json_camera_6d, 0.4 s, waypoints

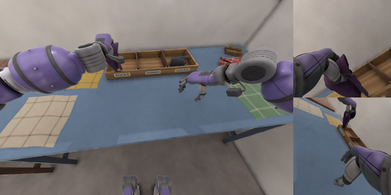R 191 -15 442, 0 59 81, -72 -56 41, 62, tips 15 8 125, 21 86 125, 4 86 126, -13 86 122. L -171 -230 488, -6 -3 100, 9 100 4, 22, tips 15 -28 125, 21 -65 125, 4 -65 125, -13 -60 121. Base. Head 0 54. Camera 451, 0 -59 -81
{"right": {"position": [0.191, -0.015, 0.442], "rotation": [-0.695, 0.582, -0.422, -0.719, -0.560, 0.411], "gripper": 0.062, "thumb": [0.015, 0.008, 0.125], "index": [0.021, 0.086, 0.125], "middle": [0.004, 0.086, 0.126], "ring": [-0.013, 0.086, 0.122]}, "left": {"position": [-0.171, -0.230, 0.488], "rotation": [0.994, -0.088, 0.062, 0.086, 0.996, 0.037], "gripper": 0.022, "thumb": [0.015, -0.028, 0.125], "index": [0.021, -0.065, 0.125], "middle": [0.004, -0.065, 0.125], "ring": [-0.013, -0.060, 0.121]}, "base": [0.000, 0.000, 0.000], "head": [0.000, 0.943]}

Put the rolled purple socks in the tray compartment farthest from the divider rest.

{"right": {"position": [0.191, -0.014, 0.442], "rotation": [-0.695, 0.582, -0.422, -0.719, -0.561, 0.411], "gripper": 0.063, "thumb": [0.015, 0.008, 0.125], "index": [0.021, 0.086, 0.125], "middle": [0.004, 0.086, 0.126], "ring": [-0.013, 0.086, 0.122]}, "left": {"position": [-0.171, -0.230, 0.487], "rotation": [0.994, -0.088, 0.062, 0.085, 0.996, 0.038], "gripper": 0.019, "thumb": [0.015, -0.030, 0.124], "index": [0.021, -0.063, 0.125], "middle": [0.004, -0.065, 0.125], "ring": [-0.013, -0.060, 0.121]}, "base": [0.017, 0.000, 0.002], "head": [-0.002, 0.942]}
